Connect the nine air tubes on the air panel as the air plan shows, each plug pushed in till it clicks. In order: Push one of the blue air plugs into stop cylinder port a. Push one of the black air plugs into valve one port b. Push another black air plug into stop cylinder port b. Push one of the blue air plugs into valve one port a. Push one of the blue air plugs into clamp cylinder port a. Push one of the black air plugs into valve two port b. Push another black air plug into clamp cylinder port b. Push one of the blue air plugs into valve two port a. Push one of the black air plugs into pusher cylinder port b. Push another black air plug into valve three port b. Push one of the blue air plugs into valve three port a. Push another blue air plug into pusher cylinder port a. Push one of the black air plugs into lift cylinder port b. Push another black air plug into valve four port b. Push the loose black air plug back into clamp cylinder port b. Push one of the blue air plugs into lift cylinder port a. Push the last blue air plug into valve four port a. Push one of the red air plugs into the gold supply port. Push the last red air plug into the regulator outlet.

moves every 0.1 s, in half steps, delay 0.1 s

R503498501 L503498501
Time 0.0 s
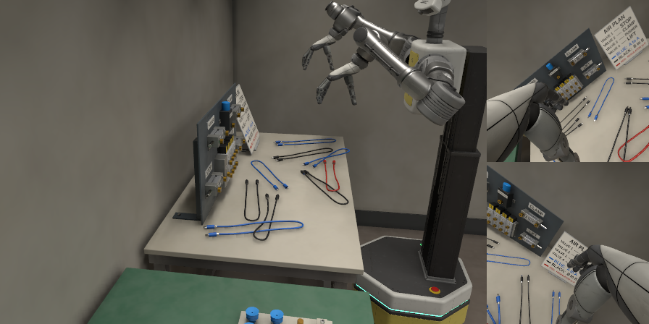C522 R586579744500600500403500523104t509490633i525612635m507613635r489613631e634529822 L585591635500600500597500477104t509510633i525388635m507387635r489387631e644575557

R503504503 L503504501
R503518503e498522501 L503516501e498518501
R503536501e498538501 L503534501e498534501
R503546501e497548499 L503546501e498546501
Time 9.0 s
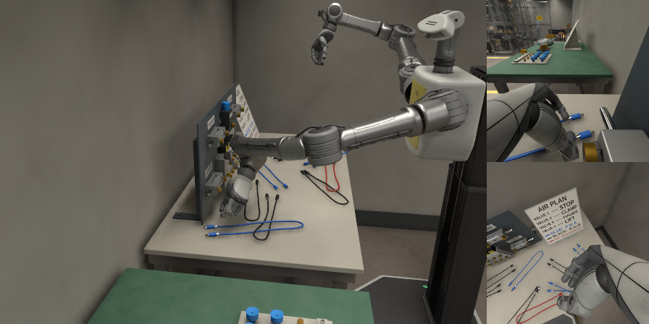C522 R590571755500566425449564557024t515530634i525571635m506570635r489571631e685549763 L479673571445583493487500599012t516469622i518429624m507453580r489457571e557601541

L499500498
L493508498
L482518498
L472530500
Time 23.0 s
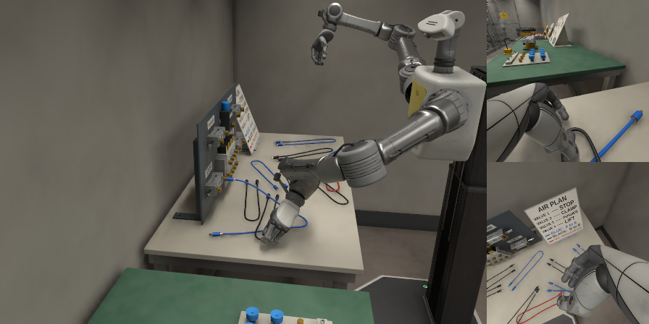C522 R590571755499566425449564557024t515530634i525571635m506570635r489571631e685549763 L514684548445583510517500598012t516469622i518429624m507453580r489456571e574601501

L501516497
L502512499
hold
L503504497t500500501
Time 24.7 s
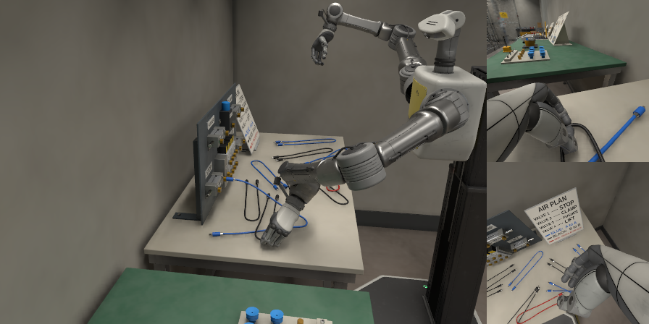C522 R590571755499566425449564557024t515530634i525571635m506570635r489571631e685549763 L514686548445583510517500598000t518460623i519441624m507453580r489456571e574602502

Lt500498499i500503499
Lt500494498i501507497m500500498r500500498
Lt501490496i502511494m500500496r500500497
Lt501489496r500500497
Lt501489496m500500497r500500497
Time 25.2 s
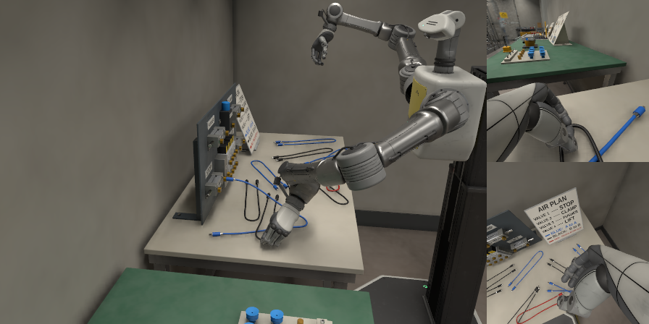C522 R590571755499566425449564557024t515530634i525571635m506570635r489571631e685549763 L514686548445583510517500598000t518460622i519442624m507453576r489456569e574602502

Lt501489497m500500497r500500497
Lt501489497m500500497r500500497
Lt501489497m500500497r500499497
Lt501487495i502512493m500500497r500499497
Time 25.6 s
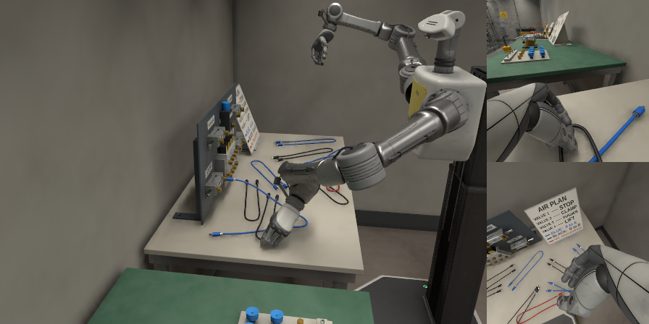C522 R590571755499566425449564557024t515530634i525571635m506570635r489571631e685549763 L514686548445583510517500598000t518460622i519442624m507453572r489456564e574602502

L501500497t502481492i504518489m500500497r500499497
L503498497t502480492i504519489m500500497r500499497
L503492497t502480492m500499498
L503484492t502482493i504517490m500499498r500499498
L502480484t501488496i502511494r500499499
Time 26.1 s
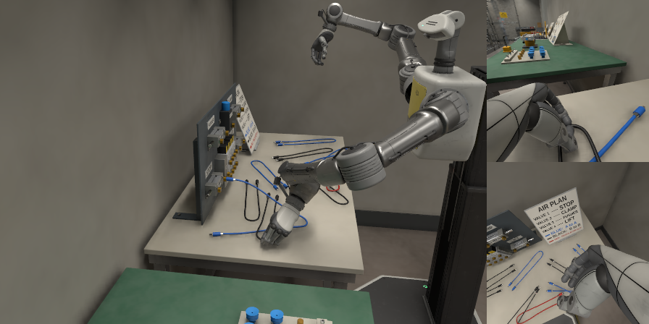C522 R589571755500566425449564557024t515530634i525571635m506570635r489571631e685549763 L514686548445583510517500598000t518459622i519442624m507452569r489454561e574601501

L501480474t501490497i502509495m500499498r500499499
L500480466t501490496
L499480458t501490496
L499480458t501490496
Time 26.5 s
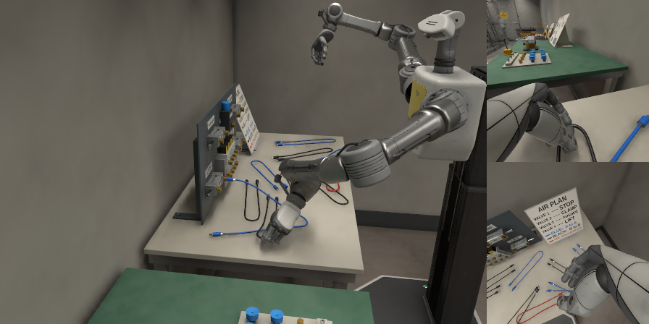C522 R590571755499566425449564557024t515530634i525571635m506570635r489571631e685549763 L514682542445583510517500598000t518460623i520442624m507451567r489453560e577597496

L498478456t501490496m500500501
L498478456t501490496
L499478458t501490496
L499478460t501490496
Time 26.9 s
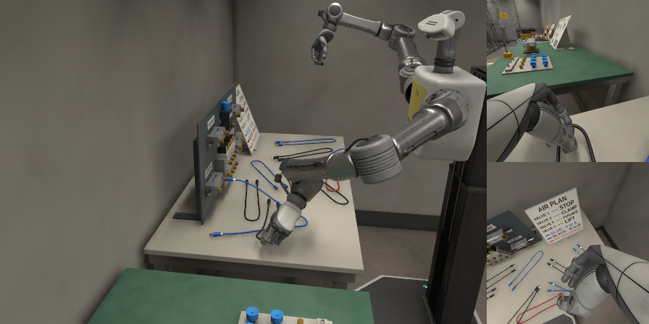C522 R590571755499566425449564557024t515530634i525571635m506570635r489571631e685549763 L513677533445583510517500598000t518460623i520442624m507451568r489453560e581591490

L501476459t501490496
L502472461t501490496
L504468466t501490496
L503466469t501490496
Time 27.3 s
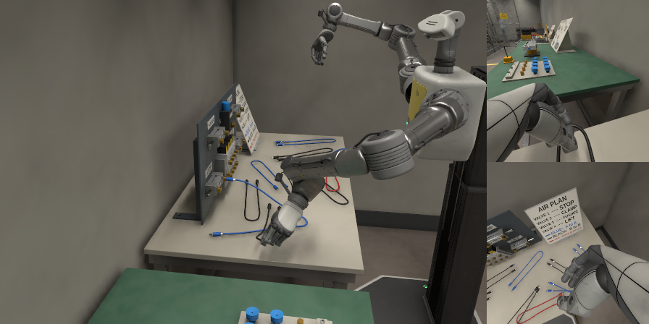C522 R590571755500566425449564557024t515530634i525571635m506570635r489571631e685549763 L513672526445583510517500598000t518460623i520442624m507451568r489453560e586586485

L502464467t501490496
L504464466t501490496
L505464468t501490496
L503464469t501490496
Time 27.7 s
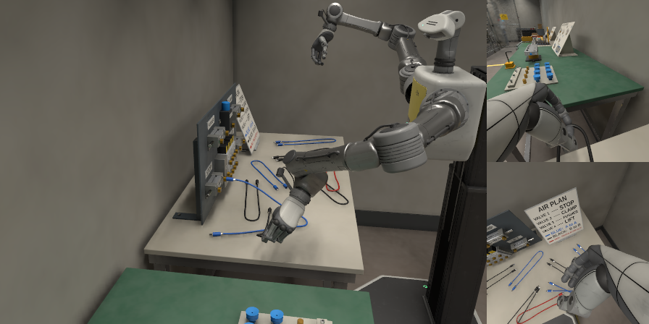C522 R590571755500566425449564557024t515530634i525571635m506570635r489571631e685549763 L513665519445583510517500598000t518460623i520442624m507451568r489453560e591580481

L502464467t501490496
L504466466t501490496
L505466468t501490496
L506464470t501490496
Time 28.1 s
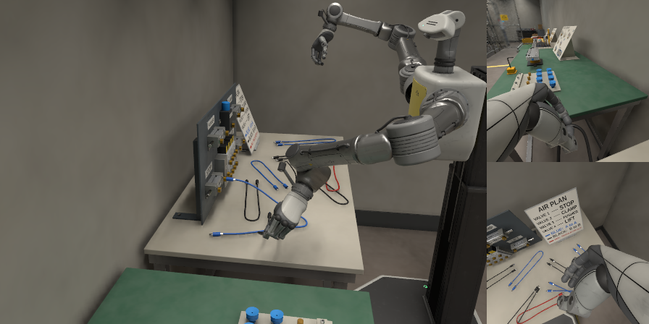C522 R590571755500566425449564557024t515530634i525571635m506570635r489571631e685549763 L514658512445583510517500598000t518460623i520442624m507451568r489453560e597574477

L504464473t501490496
L504476483t501490496
Lt501490496
Lt501490496
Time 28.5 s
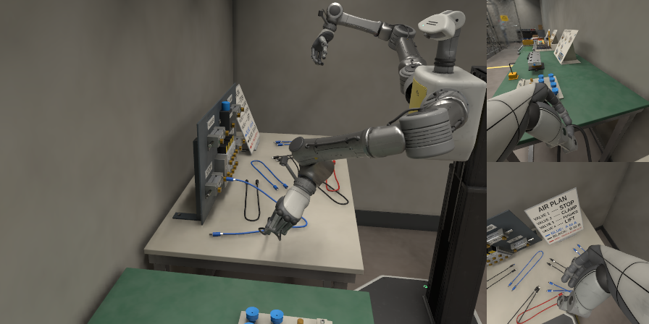C522 R590571754499566425449564557024t515530634i525571635m506570635r489571631e685549763 L515652508445583510518500598000t518460623i520442624m507451568r489453560e601571475

Lt501490496
L501496497t501490496
L505482492t501490496
L510466487t501490496
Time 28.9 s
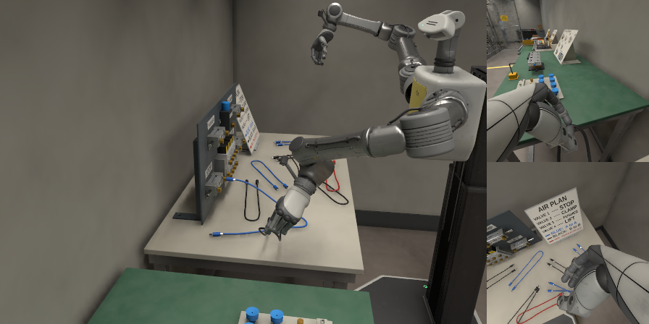C522 R589571755500566425449564557024t515530634i525571635m506570635r489571631e685549763 L515651508445583510517500598000t518460623i520442624m507451568r489453560e601570475

L512456487t501490496
L512456487t501490496
L513456489t501490496
L513456489t501490496
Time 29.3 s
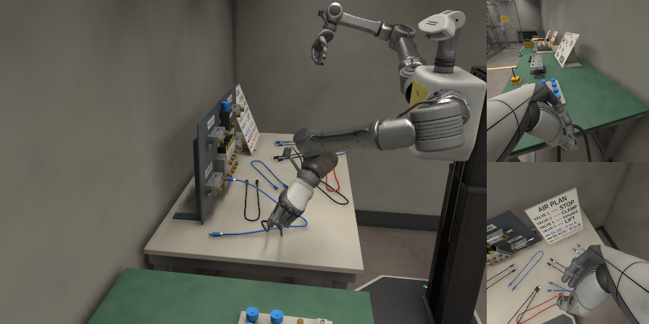C522 R590571755499566425449564557024t515530634i525571635m506570635r489571631e685549763 L517643505445583510517500598000t518460623i520442624m507451568r489453560e607565473

L513456489t501490496
L513454489t501490496
L515454488t501490496
L513456491t501490496
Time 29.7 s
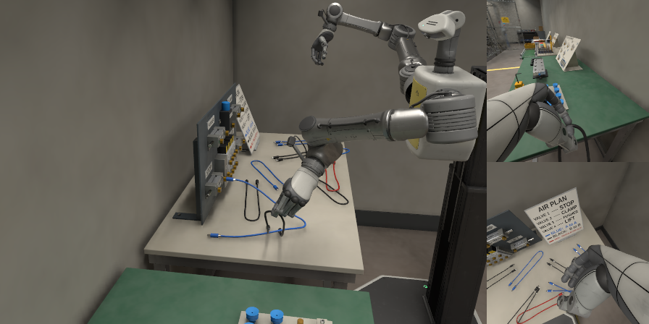C522 R590571754500566425449564557024t515530634i525571635m506570635r489571631e685549763 L519634503445583510517500598000t518460623i520442624m507451568r489453560e612560471

L515458494t501490496
L518460502t501490496
L522462507t501490496
L524462512t501490496
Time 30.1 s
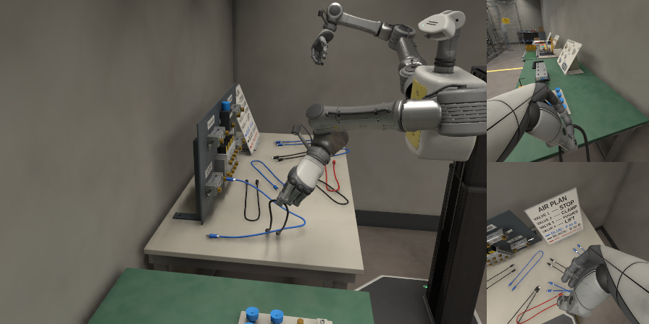C522 R590571754500566425449564557024t515530634i525571635m506570635r489571631e685549763 L522626503445583510517500598000t518460623i520442624m507451568r489453560e617557470

L527462515t501490496
L527464515t501490496
L525464516t501489496i502511494
L525464516t501487495i502513493
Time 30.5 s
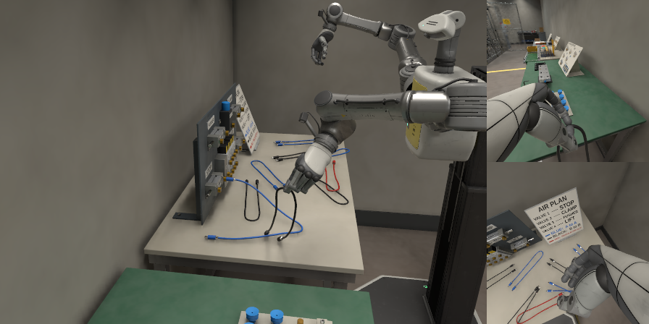C522 R590571755500566425449564557024t515530634i525571635m506570635r489571631e685549763 L527618506445583510517500598000t518460623i520442624m507451568r489453560e621554470

L525464516t501489496i502511494
L525464516t501487495i502513493
L525464516t501489496i502511494
L525466516t501487495i501513493
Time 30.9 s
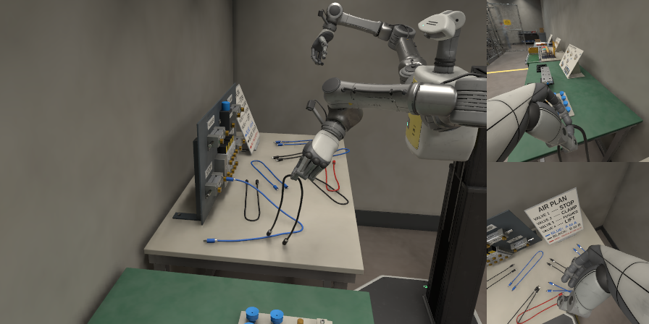C522 R590571755500566425449564557024t515530634i525571635m506570635r489571631e685549763 L532611509445583510517500598000t518459623i520442624m507451568r489453560e624552470

L525466516t501490496i501510494m500500499
L523468515t501488495i502512493
L517474511t501490496i502510495
L511484506t501490496
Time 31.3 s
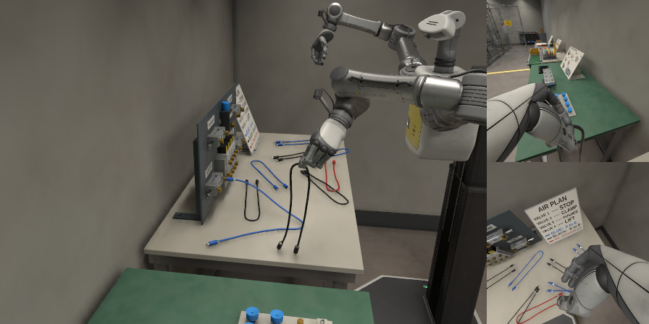C522 R590571755500566425449564557024t515530634i525571635m506570635r489571631e685549763 L537604513445583510517500598000t518460622i519442624m507451567r489453560e625551470

L507492502t501490497
hold
Lt501489496
Lt501489496
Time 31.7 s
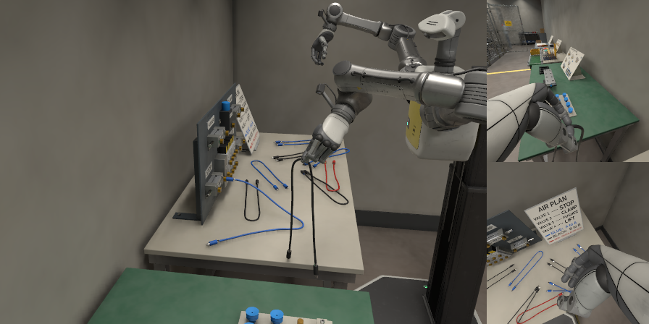C522 R590571755500566425449564557024t515530634i525571635m506570635r489571631e685549763 L538602514445583510517500598000t518460623i519442625m507451567r489453560e626551470

L502500499t501489496
Lt501489496
Lt501489496
Lt501489496m499500501
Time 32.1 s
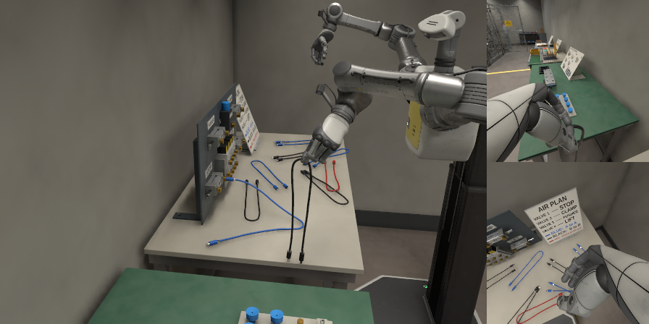C522 R590571755500566425449564557024t515530634i525571635m506570635r489571631e685549763 L538603514445583510517500598000t518460623i519442625m507451567r489453560e625551470

Lt501489496
Lt501489496
Lt501489496
Lt501489496
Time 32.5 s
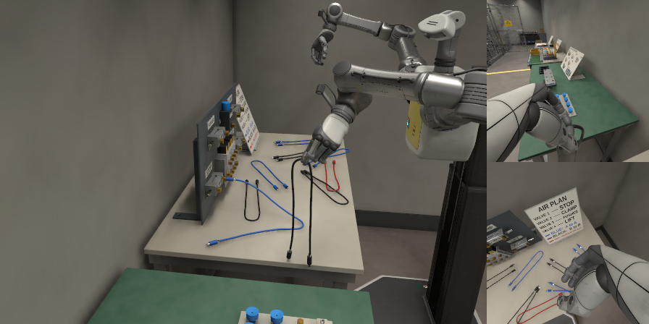C522 R590571755500566425449564557024t515530634i525571635m506570635r489571631e685549763 L538603514445583510517500598000t518460623i519442625m507451568r489453560e625551470

Lt501489496
Lt501489496
Lt501489496
Lt501489496
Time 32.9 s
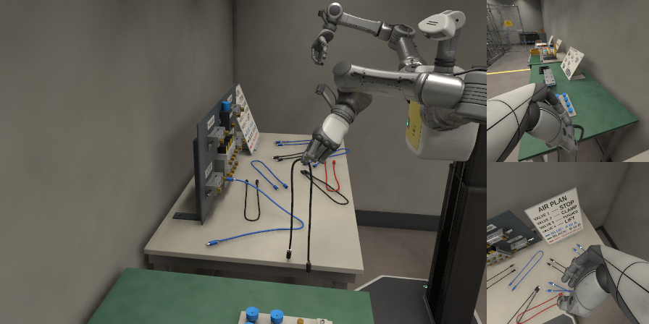C522 R590571755500566425449564557024t515530634i525571635m506570635r489571631e685549763 L538603514445583510517500598000t518460623i519442625m507451568r489453560e625551470

Lt501489496
Lt501489496
Lt501489496
Lt501489496
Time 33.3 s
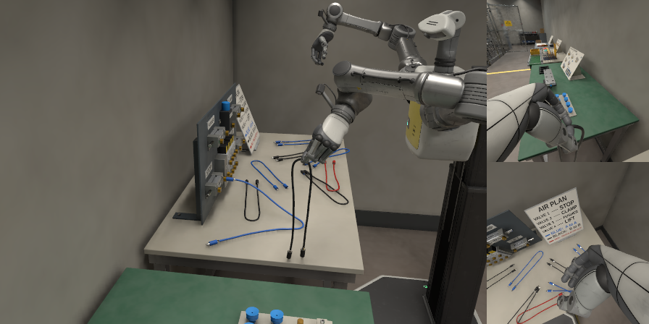C522 R590571755500566425449564557024t515530634i525571635m506570635r489571631e685549763 L538603514445583510517500598000t518460623i519442625m507451568r489453560e625551470

Lt501489496
Lt501489496
Lt501489496
Lt501489496
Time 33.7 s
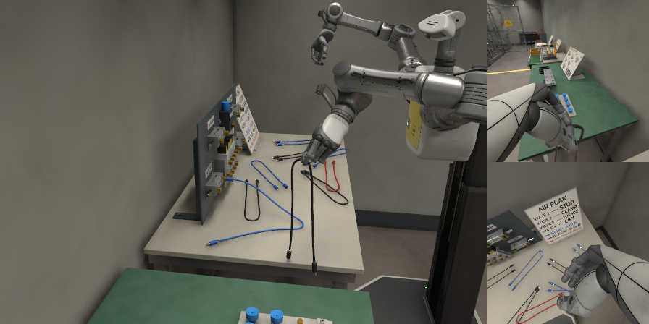C522 R590571755500566425449564557024t515530634i525571635m506570635r489571631e685549763 L538603514445583510517500598000t518460623i519442625m507451568r489453560e625551470

Lt501489496
Lt501489496
Lt501489496
Lt501489496
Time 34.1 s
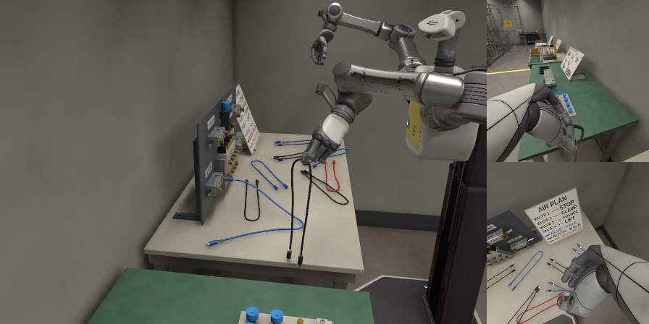C522 R590571755500566425449564557024t515530634i525571635m506570635r489571631e685549763 L538603514445583510517500598000t518460623i519442625m507451568r489453560e625551470

Lt501489496
Lt501489496
Lt501489496
Lt501489496
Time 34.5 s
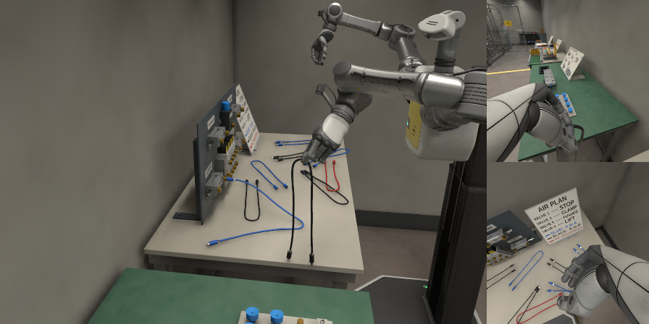C522 R590571755500566425449564557024t515530634i525571635m506570635r489571631e685549763 L538603514445583510517500598000t518460623i519442625m507451568r489453560e625551470

Lt501489496
Lt501489496
Lt501489496
Lt501489496
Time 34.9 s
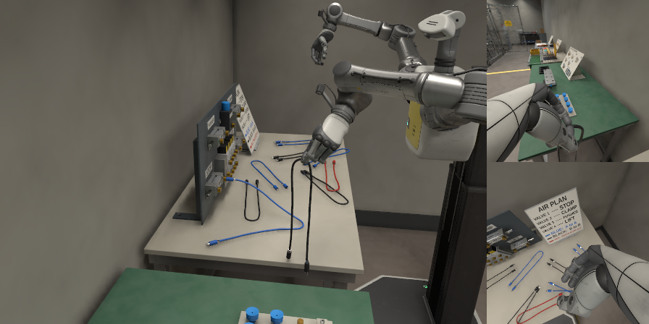C522 R590571755500566425449564557024t515530634i525571635m506570635r489571631e685549763 L538603514445583510517500598000t518460623i519442625m507451568r489453560e625551470

Lt501489496
Lt501489496
Lt501489496
Lt501489496
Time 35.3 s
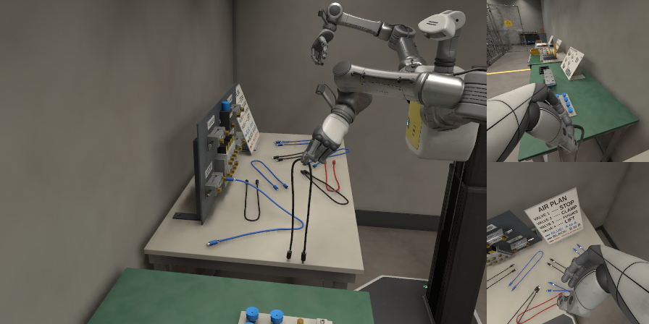C522 R590571755500566425449564557024t515530634i525571635m506570635r489571631e685549763 L538603514445583510517500598000t518460623i519442625m507451568r489453560e625551470

Lt501489496
Lt501489496
Lt501489496
Lt501489496
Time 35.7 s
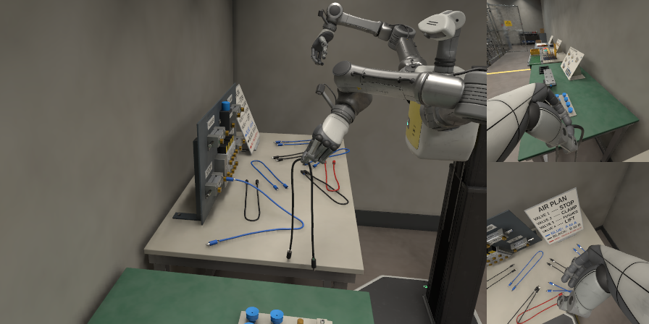C522 R590571755500566425449564557024t515530634i525571635m506570635r489571631e685549763 L538603514445583510517500598000t518460623i519442625m507451568r489453560e625551470

Lt501489496
Lt501489496
Lt501489496
Lt501489496
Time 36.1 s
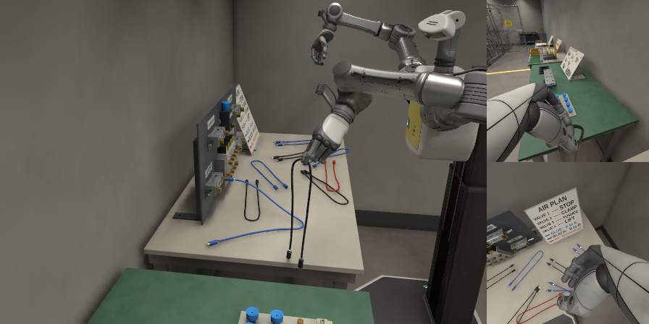C522 R590571755500566425449564557024t515530634i525571635m506570635r489571631e685549763 L538603514445583510517500598000t518460623i519442625m507451568r489453560e625551470

Lt501489496
Lt501489496
Lt501489496
Lt501489496
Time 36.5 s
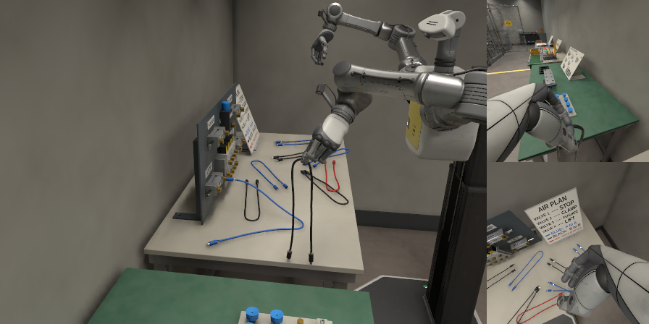C522 R590571755500566425449564557024t515530634i525571635m506570635r489571631e685549763 L538603514445583510517500598000t518460623i519442625m507451568r489453560e625551470

Lt501489496
Lt501489496
Lt501489496
Lt501489496
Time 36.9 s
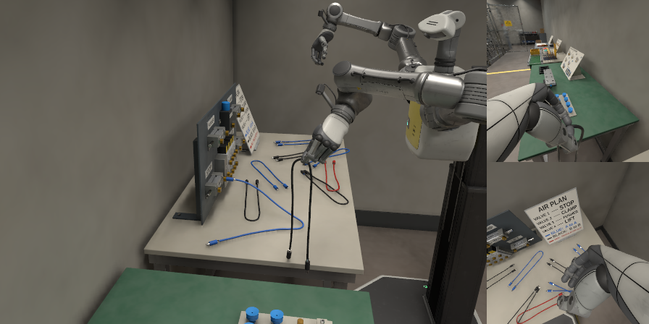C522 R590571755500566425449564557024t515530634i525571635m506570635r489571631e685549763 L538603514445583510517500598000t518460623i519442625m507451568r489453560e625551470

Lt501489496
Lt501489496
Lt501489496
Lt501489496
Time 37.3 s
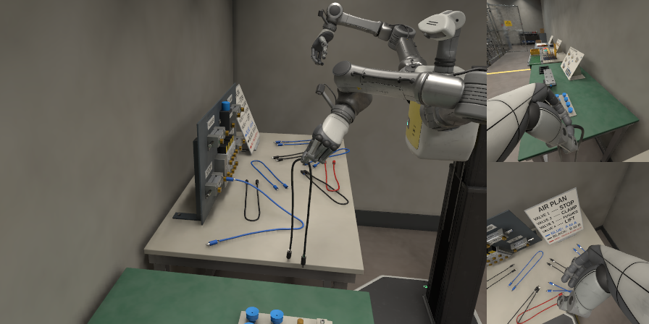C522 R590571755500566425449564557024t515530634i525571635m506570635r489571631e685549763 L538603514445583510517500598000t518460623i519442625m507451568r489453560e625551470

Lt501489496
Lt501489496
Lt501489496
Lt501489496
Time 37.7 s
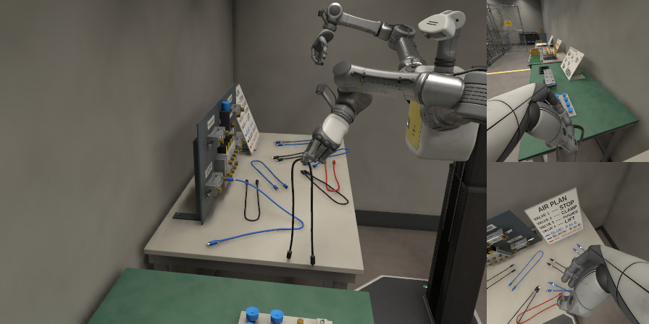C522 R590571755500566425449564557024t515530634i525571635m506570635r489571631e685549763 L538603514445583510517500598000t518460623i519442625m507451568r489453560e625551470

Lt501489496
Lt501489496
Lt501489496
Lt501489496
